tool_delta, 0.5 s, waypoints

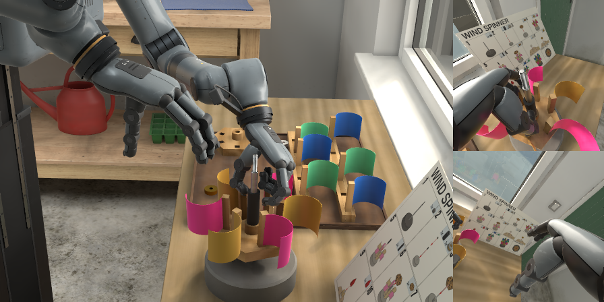R -70 433 832, 21 98 -7, 93 -22 -29, 96, tips 17 -13 122, 29 106 123, 6 107 125, -18 107 121. L 63 645 1039, -30 89 -34, -83 -7 56, 20, tips 17 -21 108, 26 -71 109, 6 -43 72, -13 -41 64. Base. Camera 812, 1 47 88, 100 -2 0

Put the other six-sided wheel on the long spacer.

R500500500t500500500i500500500m500500500r500500500 L505501491500500500503t500502500i500497500m500499502r500500503 B500500500
